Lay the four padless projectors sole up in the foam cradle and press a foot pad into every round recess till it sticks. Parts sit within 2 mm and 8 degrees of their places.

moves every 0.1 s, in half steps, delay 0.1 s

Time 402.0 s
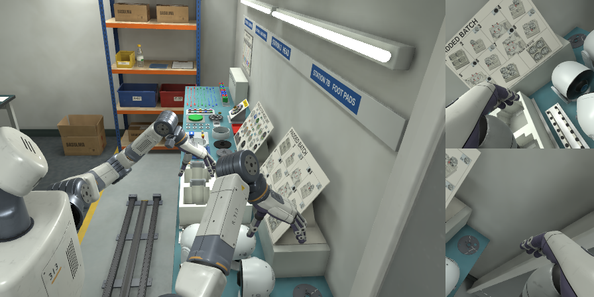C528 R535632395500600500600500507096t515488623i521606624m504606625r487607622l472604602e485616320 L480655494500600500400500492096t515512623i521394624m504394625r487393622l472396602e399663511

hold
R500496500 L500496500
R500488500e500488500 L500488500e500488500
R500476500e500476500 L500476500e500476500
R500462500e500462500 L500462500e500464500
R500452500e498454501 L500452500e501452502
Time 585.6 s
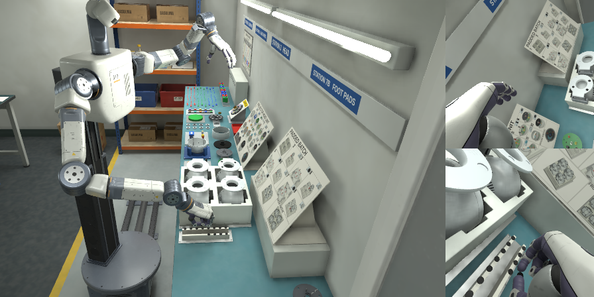C528 R487709487506600501596494526000t517535606i519556608m507544571r490541562l479540557e383644463 L497587640500600500419500559096t515521618i521386619m504385621r487385617l472387596e441591706

R511390522
R521404548
R534432576
R545464595
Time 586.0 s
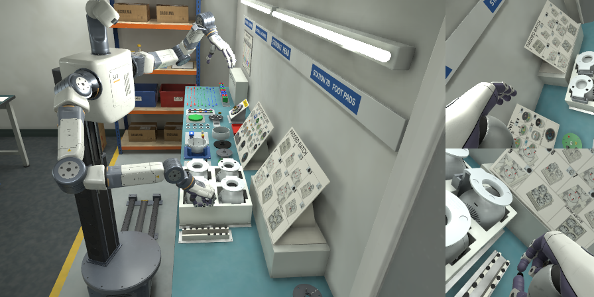C528 R488690490506600501596494526000t517535606i519556608m507544571r490541562l479540557e385638459 L497587640500600500419500559096t515521618i521386619m504385621r487385617l472387596e441591706

R549488607500500503500
R550496609
R549500610e575522563
R550500611e574518568
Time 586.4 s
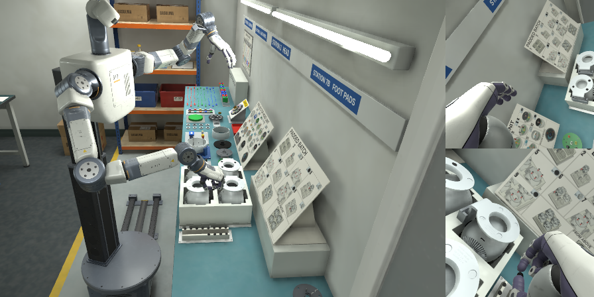C528 R497683510505600501596495526000t517535606i519556608m507544571r490541562l479540557e397643468 L497587640500600500419500559096t515521618i521386619m504385621r487385617l472387596e441591706

R550500611e572514572
R550500611500500500500
R550500611498500501500
R549500610
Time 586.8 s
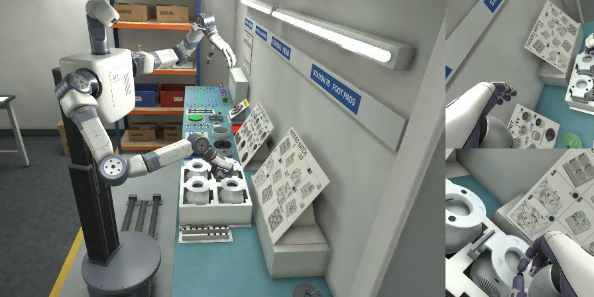C528 R507683531504600501596495526000t517535606i519556608m507544571r490541562l479540557e411646482 L497587640500600500419500559096t515521618i521386619m504385621r487385617l472387596e441591706

R549500613
R548500608500500500500
R543508597
R536518579500500500500
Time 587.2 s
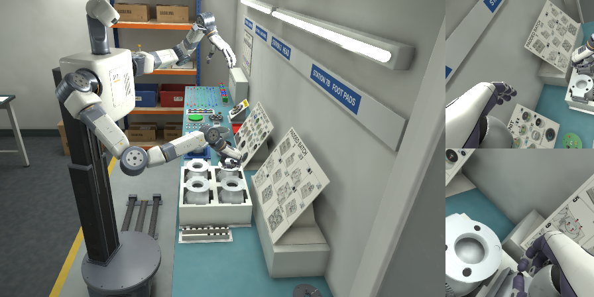C528 R515683550503600501596497526000t517535606i519556608m507544571r490541562l479540557e424645499 L497587640500600500419500559096t515521618i521386619m504385621r487385617l472387596e441591706

R521528548
R509534521
R500526503
R499512498
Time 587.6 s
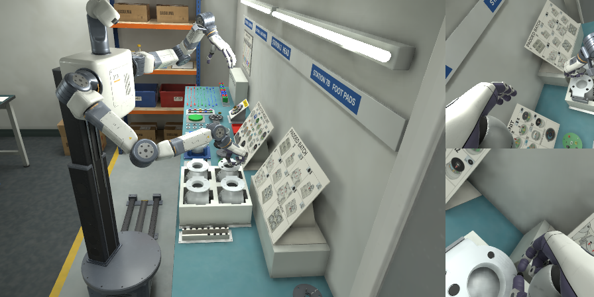C528 R522687563503600501596497526000t517535606i519556608m507544571r490541562l479540557e428645510 L497587641500600500419500559096t515521618i521386619m504385621r487385617l472387596e441591706

hold
hold
hold
R501506502
